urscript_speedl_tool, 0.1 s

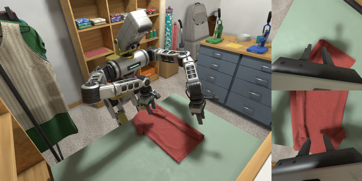R 56 636 695, 21 98 -5, -54 8 -84, 42. L 320 631 593, 29 95 -12, -53 5 -84, 36. Base. Camera 1523, -4 57 82, 100 7 0

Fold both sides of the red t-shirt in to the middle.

speedl(in_tool([0.000, 0.000, 0.000, 0.00, 0.00, 0.00]), a=5) # right
rq_move(157) # right
speedl(in_tool([0.000, 0.000, 0.000, 0.00, 0.00, 0.00]), a=5) # left
rq_move(171) # left
set_base([0.000, 0.000, -0.58])
